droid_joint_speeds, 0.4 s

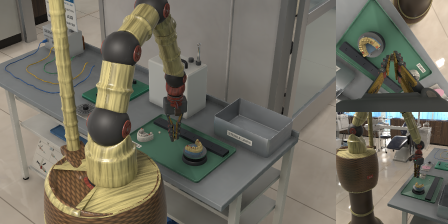R joints -38 27 40 89 1 25 -34, 450 337 113, -1 0 -100, -94 33 1, 10. Torso joints 418. Base. Camera -417 -1182 1355, 41 74 -54, 88 -48 0

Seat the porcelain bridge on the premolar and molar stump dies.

[0.23, 0.00, 0.00, -0.01, -0.02, -0.01, -1.61, 0.95, 0.000, 0.000, 0.000, 0.000]
